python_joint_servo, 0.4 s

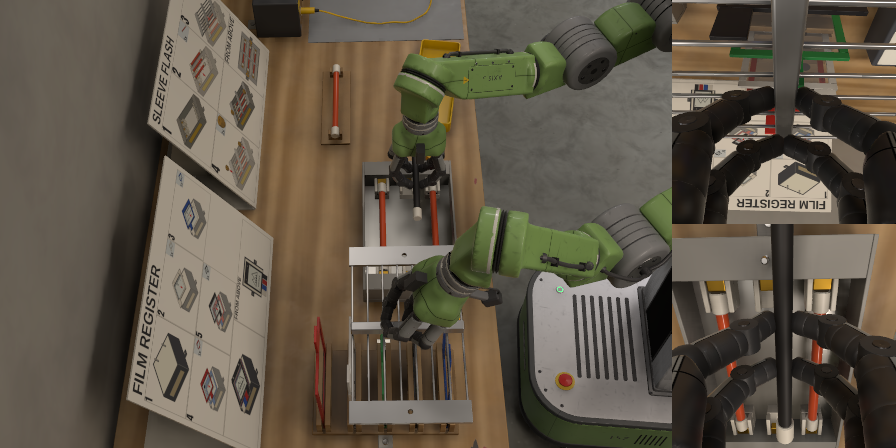R joints -28 14 56 40 126 140 -31, 536 47 98, 1 0 -100, -100 -9 -1, 5, tips 19 -10 146, 18 11 145, -18 11 145, -18 -11 145. L joints 32 0 73 63 138 141 16, 550 424 254, 47 3 -88, -8 100 -1, 8, tips 19 12 146, 18 -12 146, -18 -5 143, -18 5 143. Torso joints 742. Base. Camera 540 963 1349, 9 -54 -84, -99 -9 -4
right.servo_j([-0.492, 0.245, 0.977, 0.696, 2.195, 2.448, -0.541])
right.gripper.move(0.005)
right.move_thumb(0.019, -0.010, 0.146)
right.move_index(0.018, 0.011, 0.145)
right.move_middle(-0.018, 0.011, 0.145)
right.move_ring(-0.018, -0.011, 0.145)
left.servo_j([0.555, -0.001, 1.266, 1.105, 2.417, 2.469, 0.273])
left.gripper.move(0.008)
left.move_thumb(0.019, 0.012, 0.146)
left.move_index(0.018, -0.012, 0.146)
left.move_middle(-0.018, -0.005, 0.143)
left.move_ring(-0.018, 0.005, 0.143)
torso.move(0.742)
base.move(0.000, 0.000, 0.000)

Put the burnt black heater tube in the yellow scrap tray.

right.servo_j([-0.311, -0.026, 1.202, 0.765, 2.159, 2.482, -0.747])
right.gripper.move(0.000)
right.move_thumb(0.019, 0.007, 0.137)
right.move_index(0.018, -0.011, 0.134)
right.move_middle(-0.018, -0.012, 0.134)
right.move_ring(-0.018, 0.012, 0.134)
left.servo_j([0.557, 0.002, 1.237, 1.131, 2.415, 2.471, 0.270])
left.gripper.move(0.000)
left.move_thumb(0.019, -0.005, 0.137)
left.move_index(0.018, 0.013, 0.133)
left.move_middle(-0.018, 0.012, 0.134)
left.move_ring(-0.018, -0.012, 0.134)
torso.move(0.747)
